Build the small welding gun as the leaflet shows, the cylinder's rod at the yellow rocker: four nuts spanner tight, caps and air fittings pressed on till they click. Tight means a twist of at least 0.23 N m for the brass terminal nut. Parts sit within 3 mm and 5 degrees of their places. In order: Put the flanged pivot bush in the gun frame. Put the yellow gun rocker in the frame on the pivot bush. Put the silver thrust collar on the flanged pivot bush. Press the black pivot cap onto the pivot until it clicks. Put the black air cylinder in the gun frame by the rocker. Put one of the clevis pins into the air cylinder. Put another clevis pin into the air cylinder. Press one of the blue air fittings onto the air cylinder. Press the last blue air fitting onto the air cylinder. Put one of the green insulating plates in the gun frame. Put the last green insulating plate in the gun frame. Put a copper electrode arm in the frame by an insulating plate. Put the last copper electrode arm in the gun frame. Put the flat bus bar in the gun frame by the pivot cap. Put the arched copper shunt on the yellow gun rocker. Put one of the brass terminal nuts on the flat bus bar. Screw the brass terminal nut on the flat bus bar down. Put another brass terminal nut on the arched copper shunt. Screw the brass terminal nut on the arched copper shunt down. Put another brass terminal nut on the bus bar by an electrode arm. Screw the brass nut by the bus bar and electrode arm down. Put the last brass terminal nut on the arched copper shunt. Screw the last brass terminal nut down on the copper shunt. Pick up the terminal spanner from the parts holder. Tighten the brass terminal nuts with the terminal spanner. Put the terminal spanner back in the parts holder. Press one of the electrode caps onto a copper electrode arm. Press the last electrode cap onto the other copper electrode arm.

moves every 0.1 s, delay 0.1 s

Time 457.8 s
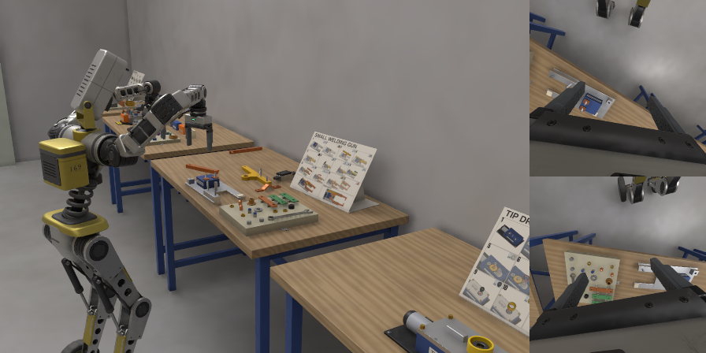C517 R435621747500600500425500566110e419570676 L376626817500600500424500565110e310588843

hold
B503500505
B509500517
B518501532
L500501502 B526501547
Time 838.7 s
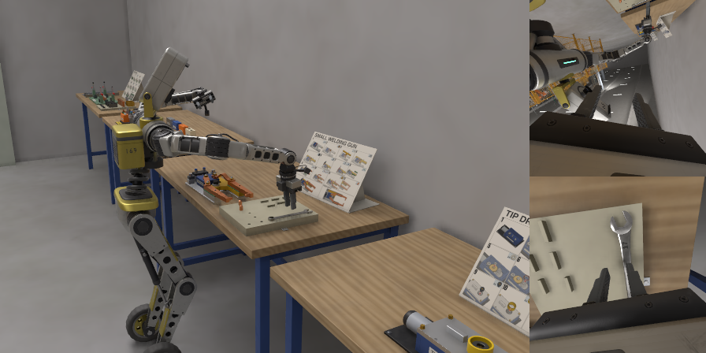C517 R524682741513598511559501419030e452612700 L427600881521506402589457516056e345608928

R472497507509489490500
R472497507509489490503
R472497508509489490500
R472497508510489491500
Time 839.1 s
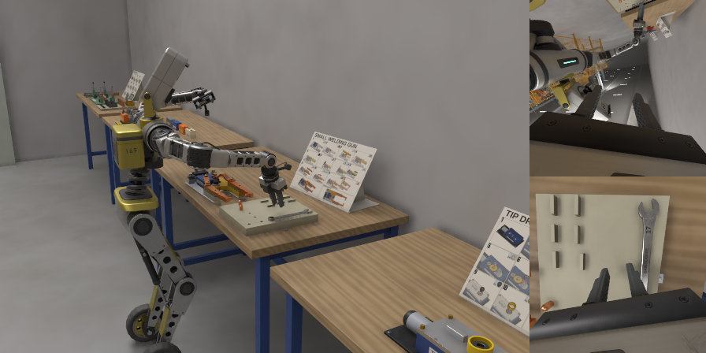C517 R512680744526593528572501431033e436618688 L427600881521506402589457516056e345608928

R471497507510489492500
R471497507511489493500
R470497508512489494500e463516489
R470497508512489494500e464518492
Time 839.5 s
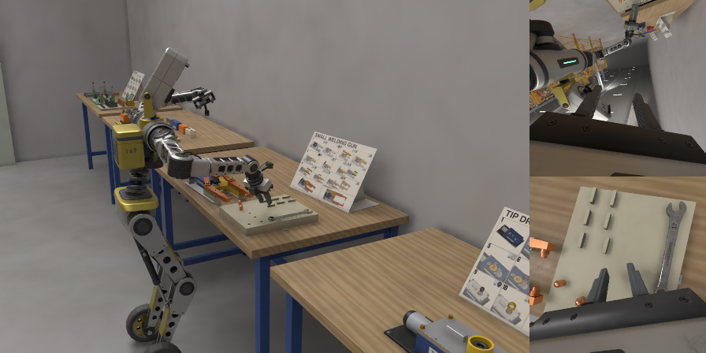C517 R499679747530583547583501444033e420624681 L427600881521506402589457516056e345607928

R470497508512488494500
R470498507512488494500
R470497507512489494500
R472499506511490494500e470518502
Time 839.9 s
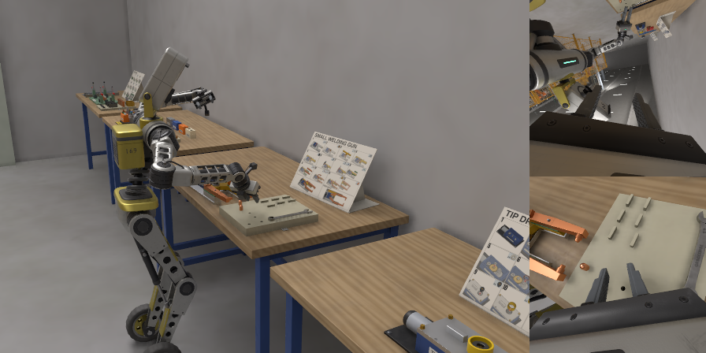C517 R485678750528570566591502459033e405631680 L427600881521506402589457516056e345608928

R476503505509491495500e476518504
R484505504506494497500
R493503502503497499500
hold
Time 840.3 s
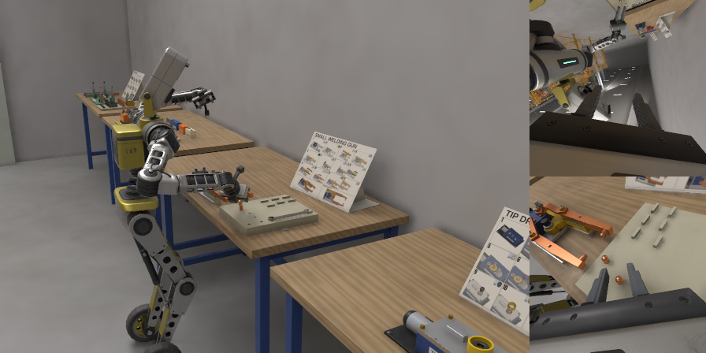C517 R476679752525560576595500470033e397637681 L427600881521506402589457516056e345607928

hold
hold
hold
R500508499
R499517499
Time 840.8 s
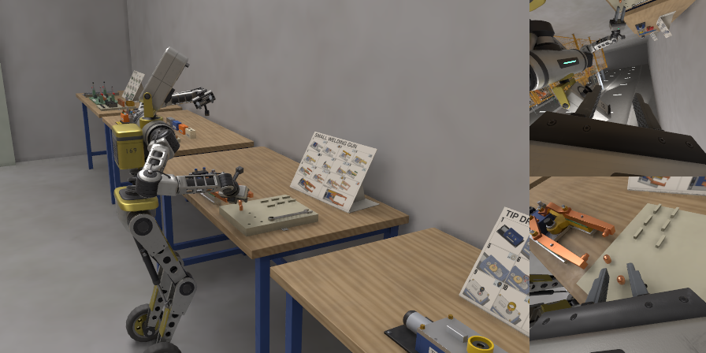C517 R476679752524559577595500470033e398637681 L427600881521506402589457516056e345607928

R500519499
R500518499
R500511500
hold
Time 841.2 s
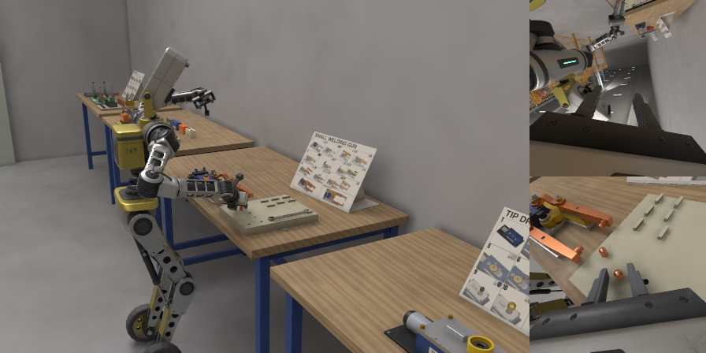C517 R476687752524559577595500470033e399638681 L427600881521506402589457516056e345607928

hold
R500500500499500500467
hold
hold
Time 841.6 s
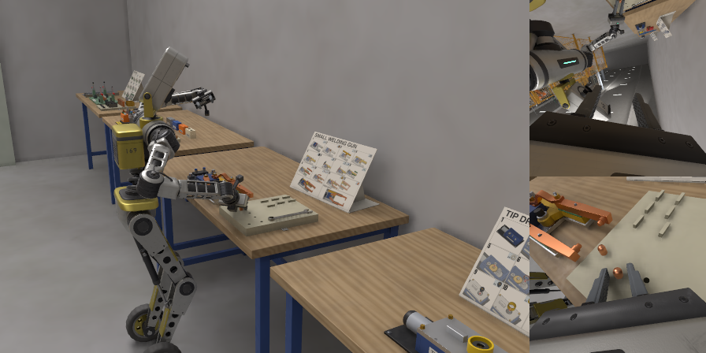C517 R476687752524560576595500470015e399637681 L427600881521506402589457516056e345607928

hold
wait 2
R500492502497501502500
R500485504493503504500e503488496
R500487507489506505500
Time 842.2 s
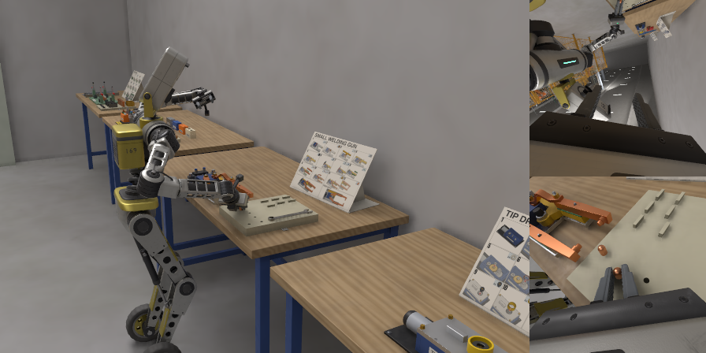C517 R476684753524565572595501468015e400634680 L427600881521506402589457516056e345608928

R500492508487507506500
R499494509486507507500
R499495509485507507500
R500495509485508507500
